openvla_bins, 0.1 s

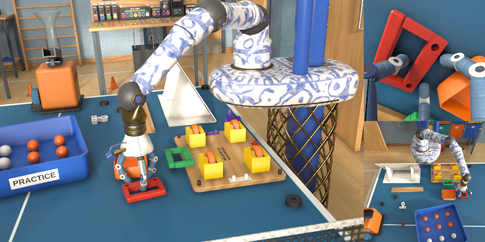R -118 167 1060, 4 92 38, -33 -35 88, 52, tips 0 -34 147, 30 17 147, -29 17 146. Base. Camera 566, -5 -93 -37

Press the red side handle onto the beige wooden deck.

128 128 128 128 128 128 94 128 128 128 128 128 128 128 128 128 128 128 128
